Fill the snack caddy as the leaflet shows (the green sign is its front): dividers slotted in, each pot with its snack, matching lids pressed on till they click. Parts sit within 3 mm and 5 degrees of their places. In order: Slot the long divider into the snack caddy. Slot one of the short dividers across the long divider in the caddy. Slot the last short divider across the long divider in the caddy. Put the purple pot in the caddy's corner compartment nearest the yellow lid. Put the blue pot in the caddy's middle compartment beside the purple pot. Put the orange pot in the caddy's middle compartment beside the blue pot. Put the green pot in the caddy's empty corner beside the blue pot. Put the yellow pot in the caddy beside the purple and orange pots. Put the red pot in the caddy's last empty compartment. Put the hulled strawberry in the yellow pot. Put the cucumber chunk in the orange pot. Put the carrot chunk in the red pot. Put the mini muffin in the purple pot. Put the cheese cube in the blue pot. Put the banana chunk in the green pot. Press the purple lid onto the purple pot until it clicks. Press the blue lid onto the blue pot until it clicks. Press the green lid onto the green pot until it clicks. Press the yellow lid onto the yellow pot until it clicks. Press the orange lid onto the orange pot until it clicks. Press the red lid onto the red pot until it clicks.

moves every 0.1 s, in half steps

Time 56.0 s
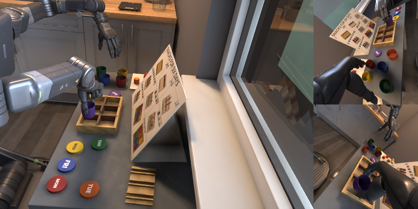C534 R448636439500600500501500600045t516515624i523575626m506574625r490543556l478541551e422570344 L448624540500600500432500573096t515512623i521394624m504394625r487393622l472396602e363588586

R500560496502500502500
R500550496e508520504
R498536498500500500500
R498520498
R498508498
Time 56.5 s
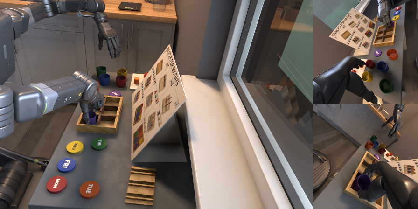C534 R448646438499600501501499600045t516515624i523575626m506574625r490543556l478541551e424575345 L448624540500600500432500573096t515512623i521394624m504394625r487393622l472396602e363589586

R498502498
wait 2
Rt499504500i500498500m500497500
Rt500501500i500499500m500499500
Rt500499500i500501500m500501500
Rt500499500i500502500m500502500
Rt500498500i500503500m500503500
R498496498t500497500i500503500m500503500
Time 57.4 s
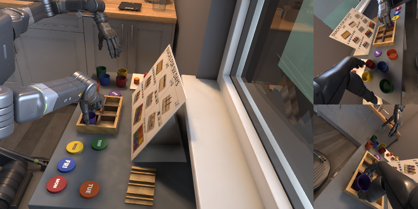C534 R448647438499600501501499600049t515513624i524577626m506576626r490543556l478541551e424575345 L448624540500600500432500573096t515512623i521394624m504394625r487393622l472396602e363588586

R498480498t500494500i500508500m500509500r500499504l500500502
R498464498t500496500l500499503
R498456498t500498500r500498507l501498506
R498462498i500501500
R498476498r500501503l500500503
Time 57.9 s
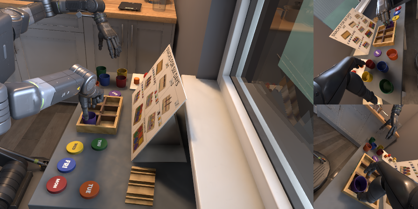C534 R448640438500600501501499600062t515508624i524585626m506585626r490541563l478539557e423573344 L448624540500600500432500573096t515512623i521394624m504394625r487393622l472396602e363588586

Rr500500502l500500502
Rr500500502
Rr500499502
Rl501500501
Rr500499501
Li501500500r500508501l500501501
Li502500500m501500500r500538496l502520507
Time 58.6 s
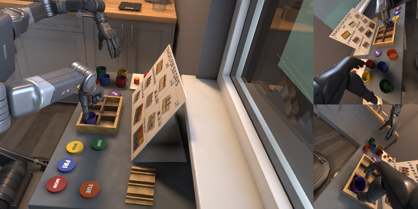C534 R448639438499600501501499600062t515508624i524585626m506585626r490540566l479539559e423573344 L448624540500600500432500573096t515512623i521394624m504394625r488395622l472396602e363588586

Li502500500m502500500r502563471l505552498
Lr502553451l507562471
Lr502525452l505540452
Lr501504474l502513464
Ll500500483
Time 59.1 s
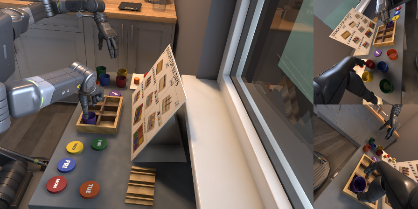C534 R448639438499600501501499600062t515508624i524585626m506585626r490540566l479539559e423573344 L448624540500600500432500573096t515512623i523394624m506394625r490460568l478462564e363588586

Lr500500498l500499496
R501494482500504500500 L498498496500492500500t500495501i500509501m500506500r500500498l500499497
R504488452500512500500e469492467 L498502492500476500500t500489501i500514501m500511500
R507482418500522500500 L497506488500464500500t500489501i501514500m500512500
R508476396500528500500 L497508484500458500500t500487500i501510500m500512500
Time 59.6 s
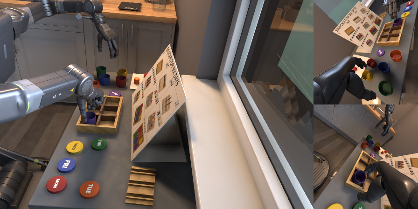C534 R449636428499600501511499599062t515508624i524585626m506585626r490540566l479539559e417572338 L448625539500600500421500561078t515501624i524410625m506406625r490460566l478461560e361588587

R509476384500530500500 L497508484500458500500t500495500i500505500m500505500
R513476382500528500500e413510430 L499508486500458500500t500495500m500505500
R513476384498528500500e410510440 L501508488500458498500t500496500i500502500m500502500
R513474384498530500500e414516448 L501508488500458500500t500489500i500505500m500505500r500499498l501500498
R513474384498530500500e416520454 L499506486500458500500t500498500i500501500m500501500r500499500l501500500
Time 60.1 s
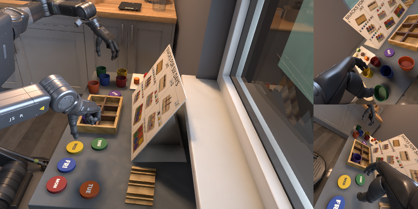C534 R453631400500600501535499594062t515508624i524585626m506585626r490540566l479539559e396575321 L448628536500600500404500529060t515490624i524416625m506413625r490460565l479461559e360588587

R513476384500530500500e420524463 L497508486500458500500i500498500m500501500r500500501
R513476384500530500500 L499508486500458500500l500500501
R511476386498530500500 L499508488500458500500t500502500
R510478396498526500500 L499508488500458500500
R510480412498522500500 L499508488500458500500
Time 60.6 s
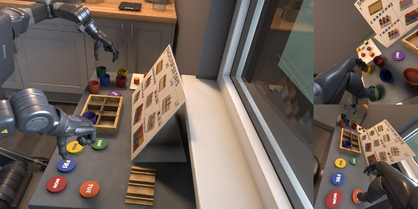C534 R456625373500600501556499583062t515508624i524585626m506585626r490540566l479539559e378581314 L448630533500600500400500494064t515493624i524413625m506413625r490460566l479461560e365590586

R507486440498514500500 L501510488500458500500e540510494
R503492470 L501510488500458500500e546510490
L501508488500458500500e551512488
R500498502500500500500 L499510488500458500500e555516484
L499510488502458500500
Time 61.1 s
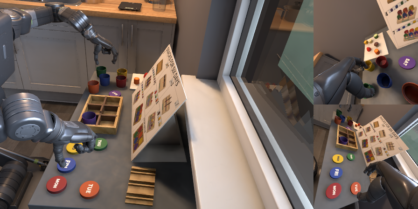C534 R456624367500600500560500580062t515508624i524585626m506585626r490540566l479539559e374583313 L448633530500600500409500459065t515493624i524413625m506413625r490460566l479461560e376593584

L499508488502458500500
L499508488500458500500
R498498500 L498510490500458502500
L498510490500458500500
L499510488500458500500e551512472
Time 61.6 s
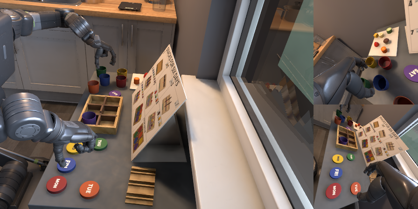C534 R456624367500600500560500580062t515508624i524585626m506585626r490540566l479539559e374583313 L448635527501600500429500430065t515493624i524413625m506413625r490460566l479461560e390597578

L499510488500458500500e549498474
L501508488500460500500e549478474
L499510488500458502500e547458478
L498510490500458502500e545444476
L498508492500458500500e541444474
